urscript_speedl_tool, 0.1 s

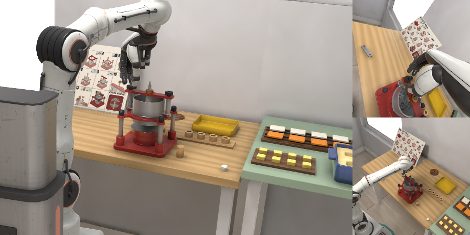R -130 366 1556, 1 100 -1, -41 1 91, 40, tips 21 36 177, 34 97 178, 9 97 178, -14 57 94, -31 56 84. Base. Camera 596, 2 30 95, 100 -8 0

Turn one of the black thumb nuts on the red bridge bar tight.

speedl(in_tool([-0.001, 0.004, 0.034, 0.00, 0.00, 0.00]), a=5)
rq_move(180)
set_thumb([0.000, 0.000, 0.000])
set_index([0.000, 0.000, 0.000])
set_middle([0.000, 0.000, 0.000])
set_ring([0.000, 0.000, 0.000])
set_little([0.000, 0.000, 0.000])
set_base([0.000, 0.000, 0.00])
